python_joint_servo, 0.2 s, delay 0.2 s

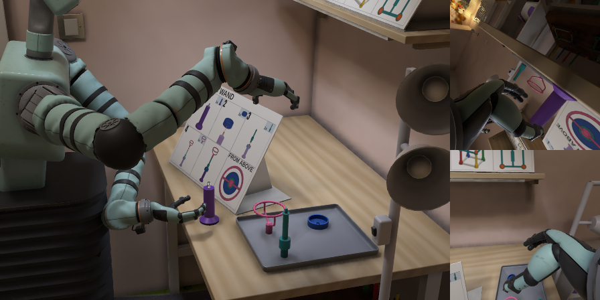R joints 62 86 -29 109 96 -66 102, 578 -280 1121, 29 64 -71, 91 -42 0, 72, tips 12 -3 104, 18 82 106, 3 82 105. L joints 61 -9 -103 73 -2 -122 57, 413 -143 808, 90 42 15, -42 91 0, 58, tips 12 -4 104, 18 -74 106, 3 -75 105. Torso joints 205. Base. Camera 155 -1522 1555, 22 89 -39, 97 -24 0
right.servo_j([1.082, 1.498, -0.502, 1.899, 1.671, -1.157, 1.781])
right.gripper.move(0.072)
right.move_thumb(0.012, -0.003, 0.104)
right.move_index(0.018, 0.082, 0.106)
right.move_middle(0.003, 0.082, 0.105)
left.servo_j([1.071, -0.150, -1.804, 1.274, -0.028, -2.127, 0.995])
left.gripper.move(0.058)
left.move_thumb(0.012, -0.004, 0.104)
left.move_index(0.018, -0.074, 0.106)
left.move_middle(0.003, -0.075, 0.105)
torso.move(0.205)
base.move(0.000, 0.000, 0.000)

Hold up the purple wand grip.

right.servo_j([1.072, 1.440, -0.547, 1.882, 1.584, -1.166, 1.774])
right.move_thumb(0.013, -0.003, 0.104)
left.servo_j([1.037, -0.131, -1.641, 1.408, 0.020, -2.125, 1.063])
left.move_thumb(0.013, -0.004, 0.104)
left.move_middle(0.003, -0.075, 0.106)
base.move(0.000, 0.000, 0.001)
